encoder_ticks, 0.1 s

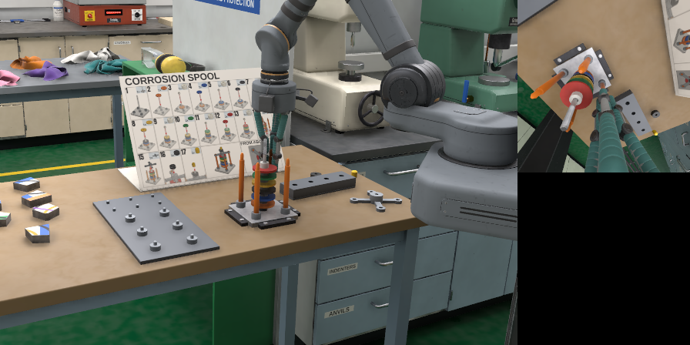R joints 21 -10 28 118 -10 40 -88, 524 -119 904, 0 0 -100, 91 -41 0, 10. Torso joints 755. Camera -2 1298 1401, 34 -88 -32, -93 -37 3
2288,1938,2364,3389,1935,2502,1047,10,755

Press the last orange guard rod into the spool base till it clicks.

2289,1939,2385,3386,1943,2486,1044,7,754
